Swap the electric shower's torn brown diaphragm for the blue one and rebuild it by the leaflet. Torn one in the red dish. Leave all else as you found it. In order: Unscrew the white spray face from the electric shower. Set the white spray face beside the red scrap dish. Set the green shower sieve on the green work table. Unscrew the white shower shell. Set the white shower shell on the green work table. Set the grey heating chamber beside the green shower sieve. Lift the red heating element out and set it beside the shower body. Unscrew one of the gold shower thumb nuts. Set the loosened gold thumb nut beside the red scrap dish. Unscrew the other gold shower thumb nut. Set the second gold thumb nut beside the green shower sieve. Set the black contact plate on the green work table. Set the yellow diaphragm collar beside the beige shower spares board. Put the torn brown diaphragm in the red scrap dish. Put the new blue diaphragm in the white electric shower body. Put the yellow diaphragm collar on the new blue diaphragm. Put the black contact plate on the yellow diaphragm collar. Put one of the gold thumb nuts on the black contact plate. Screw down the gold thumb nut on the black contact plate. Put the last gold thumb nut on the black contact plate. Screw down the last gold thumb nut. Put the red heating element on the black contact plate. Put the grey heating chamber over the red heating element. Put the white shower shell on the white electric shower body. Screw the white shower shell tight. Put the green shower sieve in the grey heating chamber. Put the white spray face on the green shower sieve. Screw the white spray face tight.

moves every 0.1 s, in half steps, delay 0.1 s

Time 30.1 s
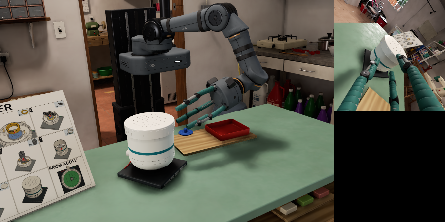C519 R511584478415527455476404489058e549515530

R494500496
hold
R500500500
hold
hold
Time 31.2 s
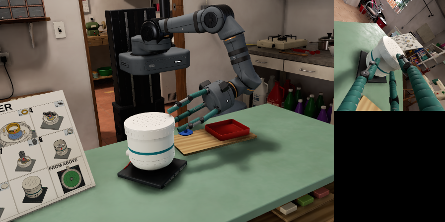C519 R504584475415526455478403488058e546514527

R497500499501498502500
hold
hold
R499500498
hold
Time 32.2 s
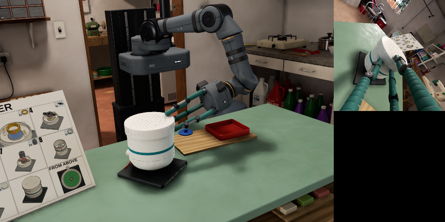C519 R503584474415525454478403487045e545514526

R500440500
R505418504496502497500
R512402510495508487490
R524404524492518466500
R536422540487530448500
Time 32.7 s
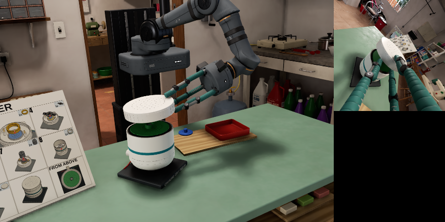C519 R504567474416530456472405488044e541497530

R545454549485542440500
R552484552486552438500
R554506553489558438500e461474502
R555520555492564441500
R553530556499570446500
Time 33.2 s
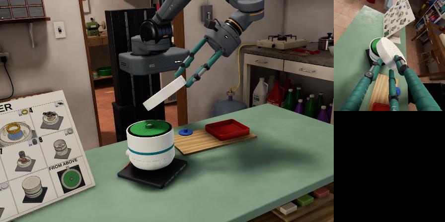C519 R517556488431570482427435521044e529478537

R556538557505574453500
R558544556509576461500
R558548556517580467500
R556554557524580472500
R555558555529580478500
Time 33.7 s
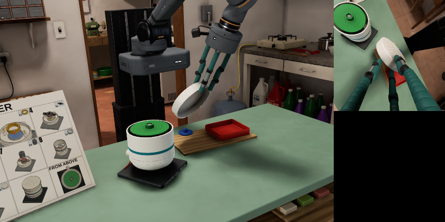C519 R532566503468592523439461569044e521479529

R556562557536580486500
R556566557543578491500
R556572557548574498500
R553578556554570504500
R551586550556560507500
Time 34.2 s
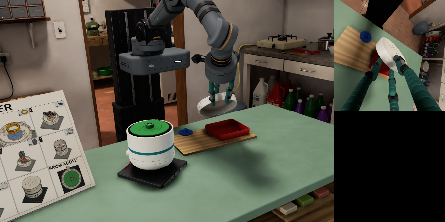C519 R547583519510577563491438578044e516494515

R545588544551548507500
R529576530535532507500
R513556516515516503500
R503534505505506502500
R499520503
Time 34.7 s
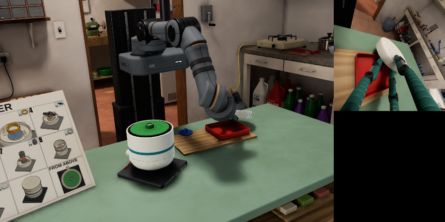C519 R557602528532551580519414548044e516523506

R500510500
hold
hold
hold
R499502503502500499500
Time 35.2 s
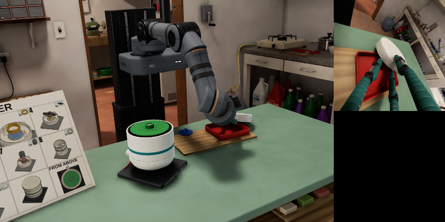C519 R557606528533551580520414547044e516526506

R499506503507500496500
R498508501510500497500
R498508501508500498500
R499508503505500497500
R499510503
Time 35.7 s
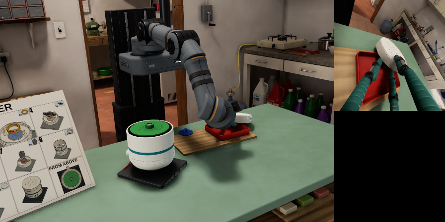C519 R557608528534546582518411542044e515532506

R500510500
R500510500
R500500500
hold
R500498500
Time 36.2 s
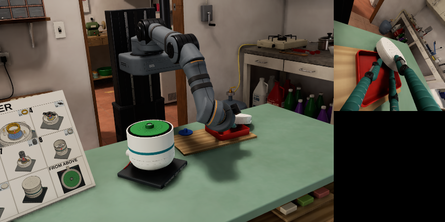C519 R557609528535545583518411541043e515535506

hold
hold
hold
R500500500500500500514
hold
hold
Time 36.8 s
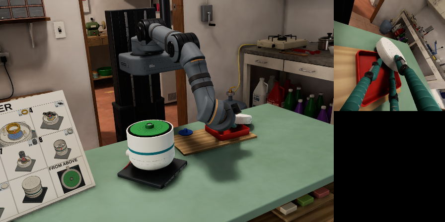C519 R557609528534545582518411541046e515534506

hold
hold
hold
R490488476
R480474452500500500484
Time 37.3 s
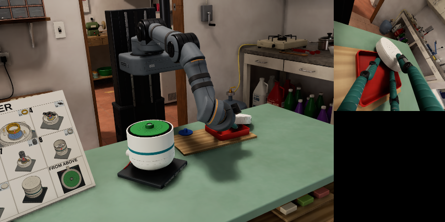C519 R557608528534545583518411541058e515534506

R469466440499502503500
R463462438496504509500
R446454435490510523500
R428446429483516536500
R415442427477522543500
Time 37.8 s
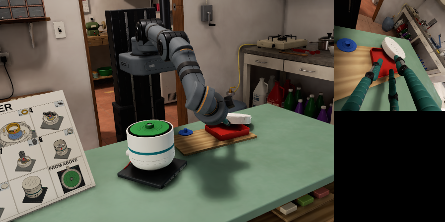C519 R545598511533554577532417545042e507532503

R411442427474526545500
R411442427472528546500
R409444428471532544500
R406446427468536543500
R403448426466538540500
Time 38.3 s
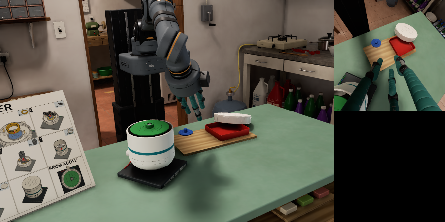C519 R520582490522583551574451547042e495501505

R405450425465542536500
R403456426462544535500
R404466428460544532500
R413478432462542526500
R436500450471532517500
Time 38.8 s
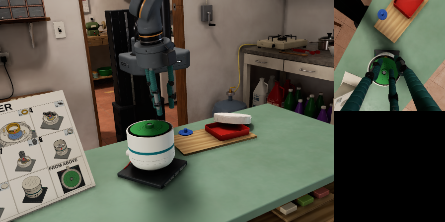C519 R496571472508598516597489524042e487481516

R462520470482520509500
R486524485491508505500
R497518495
hold
hold
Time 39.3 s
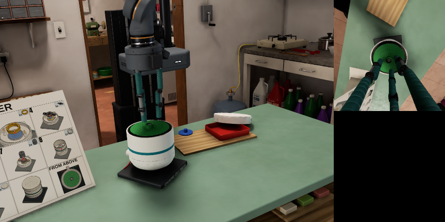C519 R486574464500600500600500507042e485478519

hold
R501520502
R501536502501502502500
R500534500
R502522499498500501475
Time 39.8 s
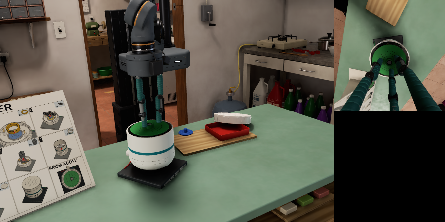C519 R486579465500600501600500507042e486479517

R501510502
R500502500500498500500
hold
hold
R500500500
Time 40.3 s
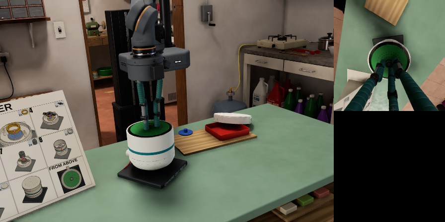C519 R486581465499600500600501508024e486480516

hold
R501500502499500498491
R500500500
R500500500500500500500
hold
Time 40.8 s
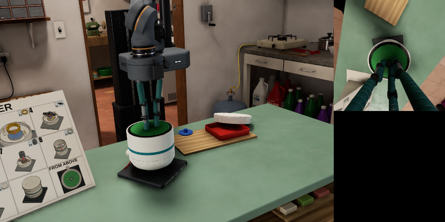C519 R486581465500600500600500508023e486480517

hold
R500482500
R502464499500502500500
R513454503500512500500
R532454506500528500500
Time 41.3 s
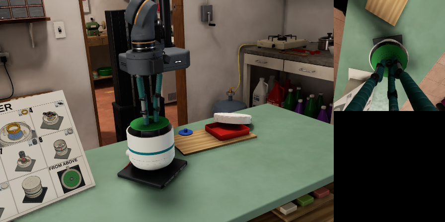C519 R487576465500600500600500506023e486479518

R566464511500556500500
R599480517501584502500
R613506518501596502500
R613530518500598500500
R601554518499590498500
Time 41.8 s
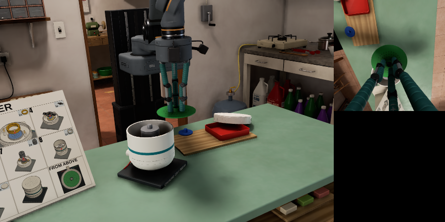C519 R510571469499600500581501442023e499476522

R590574517497580499500
R573594512498566501500
R559606510498552501500
R539614507497536499500
R522614504496524497500
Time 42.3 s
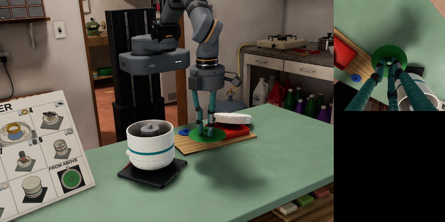C519 R530592472499600501533501406023e517488520

R510598502499514498500
R504576500
R500550500497500499500
R498528501
R498510501
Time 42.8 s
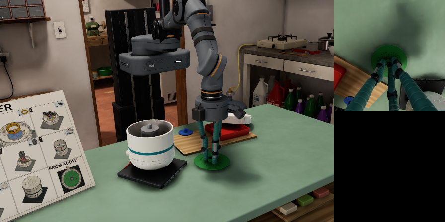C519 R533617473500600500522500402023e521503514

hold
hold
R499504498500500500510
R499504498500500500508
hold
R500502500
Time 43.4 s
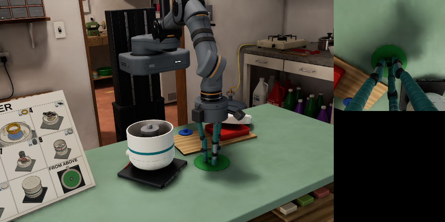C519 R533617473500600500522500402028e521503514

hold
hold
R500476500
R500446500500500500540
R493416499500508500540
R481398498500518500540
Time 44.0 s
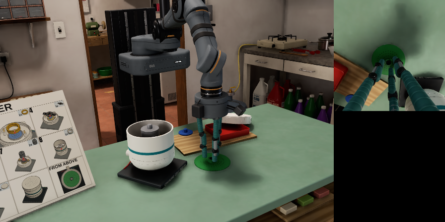C519 R533612472500600500522500402032e521499515

R465392493500536500540
R448396491503556501540
R431406488503574501540
R418418486503586501540
R410436483502596499540
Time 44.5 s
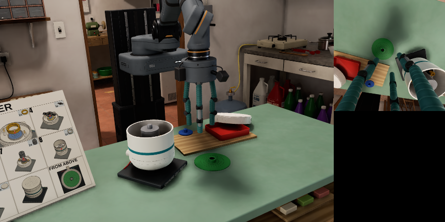C519 R522584471500600499480499402070e512483522

R408452482500600500540
R409470484501598502532
R412484487503594501500
R417506487500588500500
R426522487500578500500
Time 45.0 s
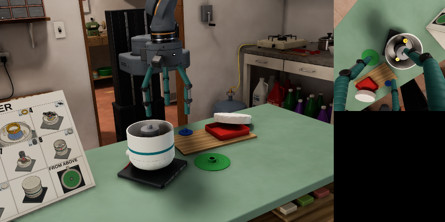C519 R498572467500600500410500456115e499480522

R452532493501552502500
R476536497501526502500
R495528498498510501500
R499516498
hold
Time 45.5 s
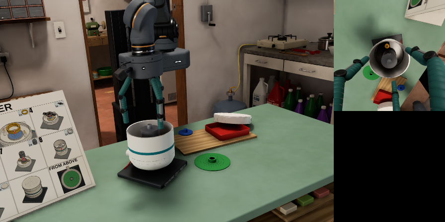C519 R486580465500600500400500498120e492485519

R500502500
hold
hold
R500514500500530500500
R499526498500558500500
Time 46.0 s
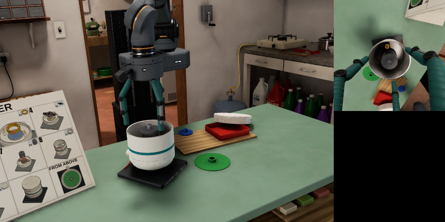C519 R486581465500600499400500501120e493485519

R499530498500542500500
R500524500500506500500
R500516500500456500500
R500516500501410502500
R499516498502390499500
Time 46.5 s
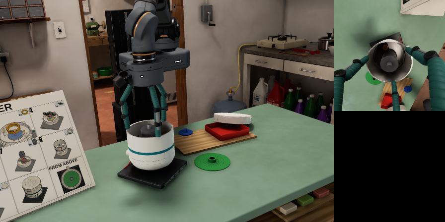C519 R486585465500600500401500513121e493488518

R499516498502388499500
R499516498501388502500
R500516500501388502500
R500516500502388499500
R500516500502388499500
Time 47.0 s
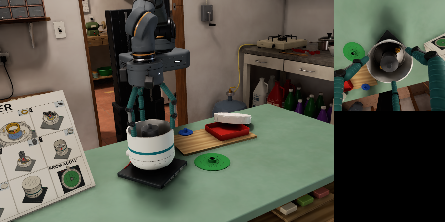C519 R486585465500600500448500415121e491486517

R499516498501390502500
R499516498501390502500
R499516498501390502500
R499516498501390502500
R499516498501388502500
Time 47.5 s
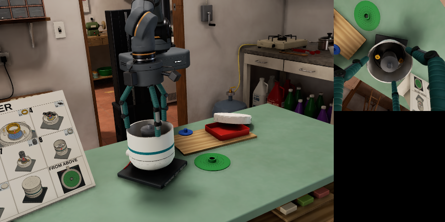C519 R486585465500600500547500412121e489484516

R499516498501388502500
R501516497501390502500
R501516497501390502500
R501516497500388500500
R501516497500388500500
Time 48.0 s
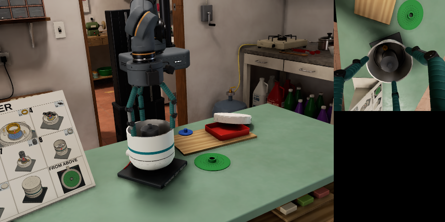C519 R486585465500600500600500497121e486482515

R501516497501390502500
R501516497501390502500
R501516497500390500500
R501516497500388500500
R501516497501388502500
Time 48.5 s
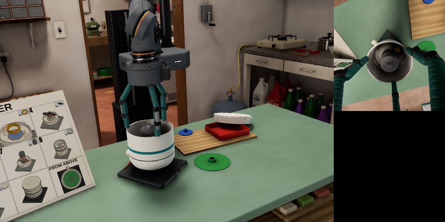C519 R486585465500600500553500585121e484481515

R501516497501390502500
R501516497500390500500
R501516497500388500500
R501516497500388500500
R501514497500398500500
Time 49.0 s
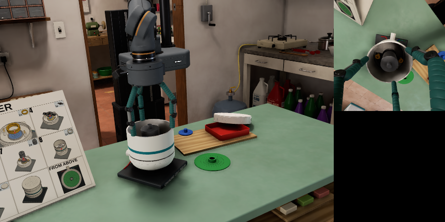C519 R486584465500600500462500592121e482482515

R501504497500436500500
R501496497500484500500
R502494499500542500500
R501494502500588500500
R501498502500606500500
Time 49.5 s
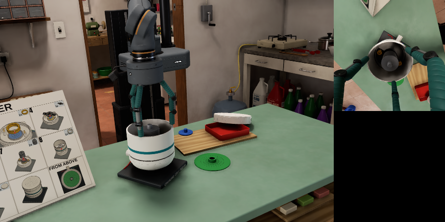C519 R486583464500600500440500580120e481481515

R500500500500610500500
R500500500501610502500
R500500500501608502500
R500500500500608500500
R500500500498610501500
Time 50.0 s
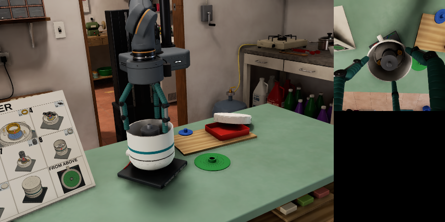C519 R486583465500600501529499596120e483481515

R500500500498610501500
R500500500500608500500
R500500500500608500500
R500500500500608500500
R500500500500608500500
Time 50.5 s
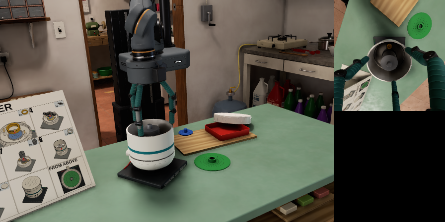C519 R486583465500600500599500512120e485481516

R500500500501608502500
R500500500499608503500
R500500500498608501500
R500498500498608501500
R500498500500600500500
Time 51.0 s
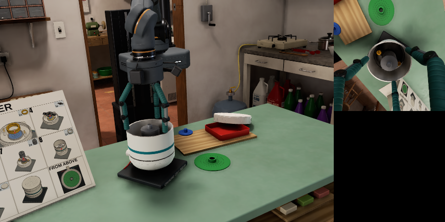C519 R486583465500600500560500420120e488482516

R500500500500562500500
hold
hold
hold
R500510500
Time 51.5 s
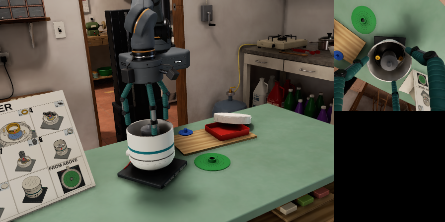C519 R486583465500600500526500403120e489483517

R500518500
R500518500
R500516500500494500500
R500518500500454500500
R500518500500412500500
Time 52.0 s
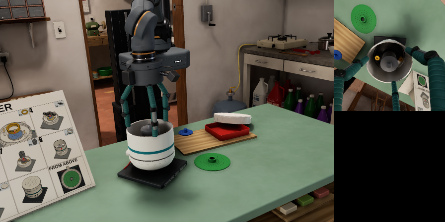C519 R486584465500600500532500405121e489483516

R500516500501392502500
R500516500501388502500
R500516500500390500500
R500516500500390500500
R500516500501390502500
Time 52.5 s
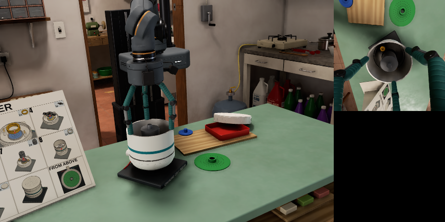C519 R486584465500600500597500477121e487482515

R499516498501390502500
R499516498500390500500
R499516498501390502500
R499516498501390502500
R499516498501390502500
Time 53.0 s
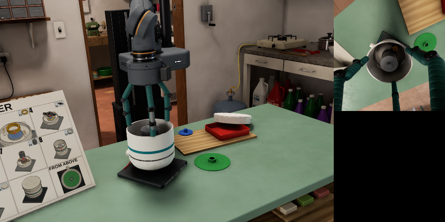C519 R486584465500600500568500573121e484481515

R499516498501392502500
R501516497501390502500
R500516496501390502500
R500516496501390502500
R500516496501390502500
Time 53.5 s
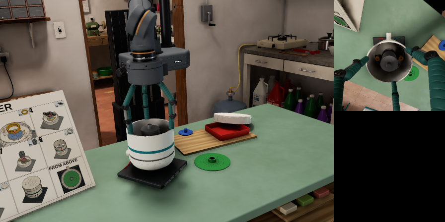C519 R486584465500600500471500596121e482481515

R501516497501398502500
R501518497500436500500
hold
hold
hold
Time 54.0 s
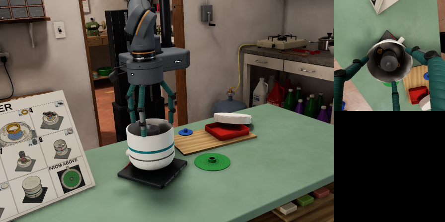C519 R486584465500600500423500563121e480482515

R501496497501500502504
R501476497500498500490
R501456502500498500460
R501448511500500500460
R504458516500500500460
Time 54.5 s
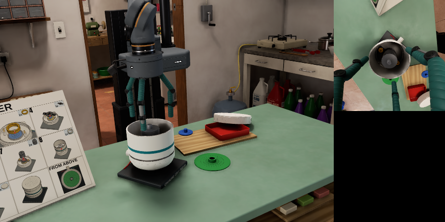C519 R486577465500600500422500563118e480479517

R504470521500498500460
R504480525500498500460
R502488530500498500460
R504496534500498500460
R504502534503498501460
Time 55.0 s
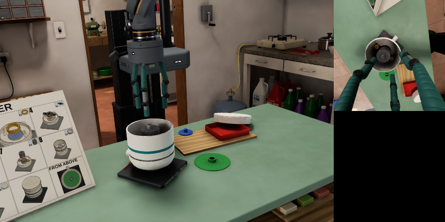C519 R487571472500600499421501562074e480472524

R503508532503498501460
R505512531
R504516529500498500500
R502518526
R502518517502498499500
